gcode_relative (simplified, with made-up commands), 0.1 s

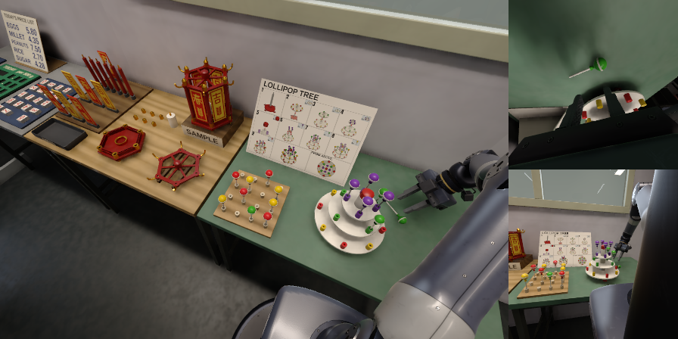R 560 -103 79, -24 45 -86, -88 -47 0, 41. Base. Camera 9 184 757, 55 26 -80, 42 -91 0

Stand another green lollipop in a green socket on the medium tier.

G91 G1 X-3.4 Y-2.8 Z0.3 A2.0 B0.4 C-9.9 S40.7
